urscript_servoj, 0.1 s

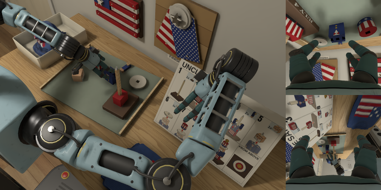R joints 102 88 -82 90 -67 106 15, 405 -445 298, 4 38 -93, -100 9 0, 112, tips 19 -66 131, 19 66 131, -19 66 131, -19 -66 131. L joints 93 27 -107 112 -127 60 164, 492 -8 125, 50 -24 -83, 42 91 -1, 72, tips 19 44 130, 19 -44 131, -19 -44 131, -19 44 131. Torso joints 698. Base. Camera -70 -560 935, 51 32 -80, 53 -85 -1
servoj([1.7872, 1.5289, -1.4337, 1.5652, -1.1650, 1.8458, 0.2553]) # right
rq_move(0) # right
set_thumb([0.019, -0.066, 0.131]) # right
set_index([0.019, 0.066, 0.131]) # right
set_middle([-0.019, 0.066, 0.131]) # right
set_ring([-0.019, -0.066, 0.131]) # right
servoj([1.6261, 0.4682, -1.8700, 1.9561, -2.2158, 1.0524, 2.8604]) # left
rq_move(90) # left
set_thumb([0.019, 0.044, 0.130]) # left
set_index([0.019, -0.044, 0.131]) # left
set_middle([-0.019, -0.044, 0.131]) # left
set_ring([-0.019, 0.044, 0.131]) # left
set_torso([0.698])
set_base([0.000, 0.000, 0.0000])

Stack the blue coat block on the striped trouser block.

servoj([1.7835, 1.5341, -1.4359, 1.5723, -1.1643, 1.8397, 0.2545]) # right
servoj([1.5314, 0.3658, -1.7789, 1.7878, -2.2262, 1.2149, 2.9768]) # left
rq_move(89) # left
set_thumb([0.019, 0.045, 0.130]) # left
set_torso([0.701])
set_base([0.000, 0.000, 0.0001])
